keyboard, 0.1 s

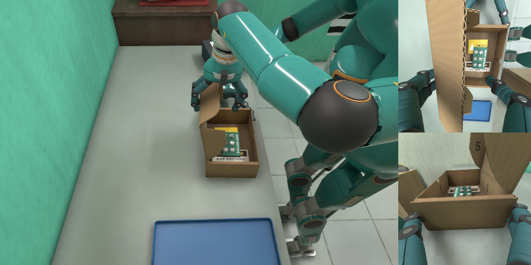R 97 665 641, -2 26 -96, -100 -1 2, 126, tips 0 -81 142, 12 81 142, -12 81 142. L 49 505 531, -6 100 1, 100 6 -4, 82, tips 0 47 145, 12 -52 145, -12 -52 145. Base. Camera 1500, 0 76 65, 100 0 0

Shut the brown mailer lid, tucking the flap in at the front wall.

L> d20 f1 s1 l2 x4
